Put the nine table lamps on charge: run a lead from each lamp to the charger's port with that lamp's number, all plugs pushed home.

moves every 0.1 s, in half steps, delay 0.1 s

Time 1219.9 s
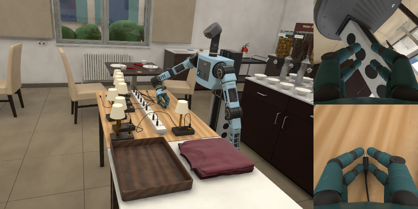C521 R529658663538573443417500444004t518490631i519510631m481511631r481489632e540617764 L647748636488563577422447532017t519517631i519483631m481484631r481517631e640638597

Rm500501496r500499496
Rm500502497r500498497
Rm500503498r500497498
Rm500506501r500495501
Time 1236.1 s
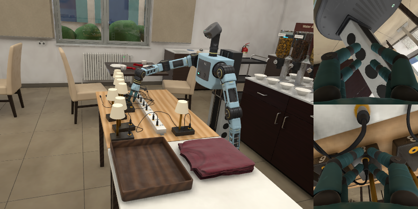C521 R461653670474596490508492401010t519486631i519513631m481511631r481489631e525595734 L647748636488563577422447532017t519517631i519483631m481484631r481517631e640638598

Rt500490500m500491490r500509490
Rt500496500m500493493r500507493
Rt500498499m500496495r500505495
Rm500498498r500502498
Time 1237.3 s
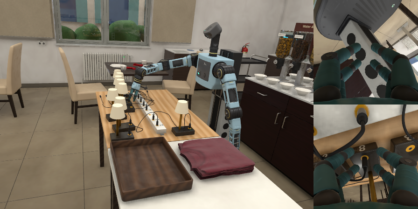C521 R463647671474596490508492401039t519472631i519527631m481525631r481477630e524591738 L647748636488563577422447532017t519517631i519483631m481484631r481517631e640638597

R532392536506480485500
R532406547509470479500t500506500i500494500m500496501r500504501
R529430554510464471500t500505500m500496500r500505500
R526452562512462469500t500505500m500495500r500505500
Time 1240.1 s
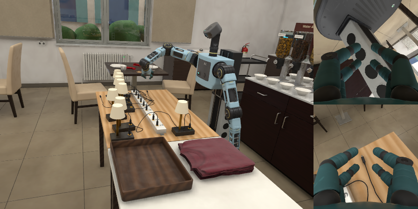C521 R490624755512562578599500485026t519479631i519521631m481521631r481479631e530563766 L647748636488563577422447532017t519517631i519483631m481484631r481517631e640638598

R506564545536466499500
R505586539534468500500
R502600529530474502500
R502602518522480501500
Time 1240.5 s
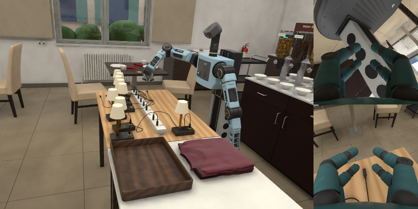C521 R490635762497545589600500503026t519479631i519521631m481521631r481479631e528569764 L647748636488563577422447532017t519517631i519483631m481484631r481517631e640638598

R501592510514486500500
R499576504508492501500
R502550502
hold
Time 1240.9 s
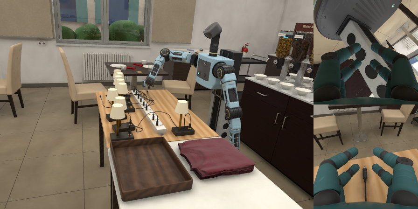C521 R490647764491537592599499510026t519479631i519521631m481521631r481479631e526575760 L647748636488563577422447532017t519517631i519483631m481484631r481517631e640638598

R502510500
hold
hold
hold
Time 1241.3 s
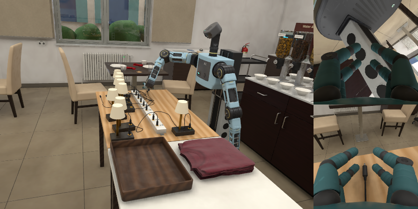C521 R490651764490537593599500511026t519479631i519521631m481521631r481479631e525578759 L647748636488563577422447532017t519517631i519483631m481484631r481517631e640638598

R500516500504496501500
R500532500508492501500
R500542500
R500540498
R502534500502498500500
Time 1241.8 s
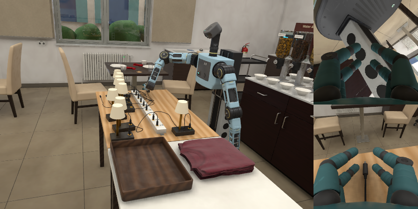C521 R489655764487533593599500514026t519479631i519521631m481521631r481479631e525582756 L647748636488563577422447532017t519517631i519483631m481484631r481517631e640638598

R502526500
hold
hold
hold
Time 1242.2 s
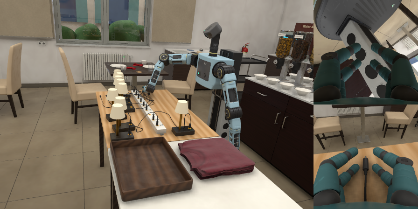C521 R489659763487533594599500514026t519479631i519521631m481521631r481479631e525584754 L647748636488563577422447532017t519517631i519483631m481484631r481517631e640638598

Rt500505500i500495500m500496500r500505500
hold
Rt500505500i500495500m500495500
Rt500505500i500495500m500495500r500506500
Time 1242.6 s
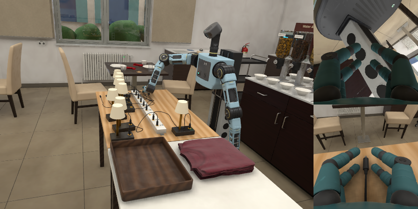C521 R489659763486533594599500514017t519484631i519517631m481518631r481480632e525584754 L647748636488563577422447532017t519517631i519483631m481484631r481517631e640638598

Rt500505500i500495500m500495500
Rt500505500i500495500m500495500r500507499
Rt500505500i500495500m500495500r500507499
Rt500505500i500495500m500495500r500508499
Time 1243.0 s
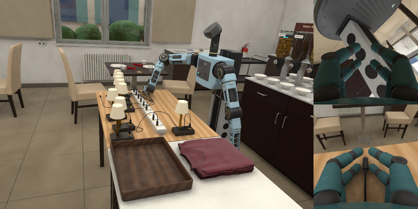C521 R489659763486533594599500514006t519489631i519512631m481513631r481482632e524584754 L647748636488563577422447532017t519517631i519483631m481484631r481517631e640638598

Rt500505500i500495500m500495500
Rt500505500i500495500m500499500r500503499
Rt500500499i500499499m500498499r500504498
R504492502i500500499
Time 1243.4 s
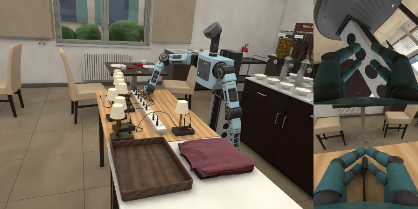C521 R489659763486533594599500514000t519494632i519508632m481511632r481484632e525584754 L647748636488563577422447532017t519517631i519483631m481484631r481517631e640638598

R504478502t500497499i500501499m500499499r500505498
R502458502t500497500i500502500r500505499
R502444500r500505500
R502454500r500506499
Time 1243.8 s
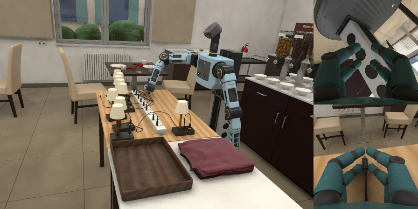C521 R489654763486533593599500515002t519490631i519509631m481512632r481486632e525581757 L647748636488563577422447532017t519517631i519483631m481484631r481517631e640638598

Rm500497499r500506499
Rr500506498
Rm500496499r500506498
Rm500495499r500507498
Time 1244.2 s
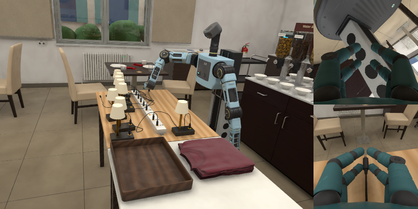C521 R489651763487533593599500514003t519490631i519510631m481513632r481487632e525579758 L647748636488563577422447532017t519517631i519483631m481484631r481517631e640638598

R502498500
Rm500493498r500507498
Rr500507498
R502496500498500500500m500492497r500508497
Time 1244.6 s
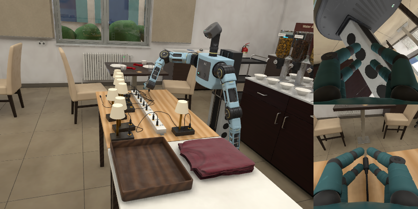C521 R489651763487533593599500514003t519490631i519510631m481513632r481488632e525579758 L647748636488563577422447532017t519517631i519483631m481484631r481517631e640638598

R502488498492502499500m500492497
R504474497482504498500m500491497
R503458494470508496500r500509497e515454540
R499444494462512497500m500490496r500509496
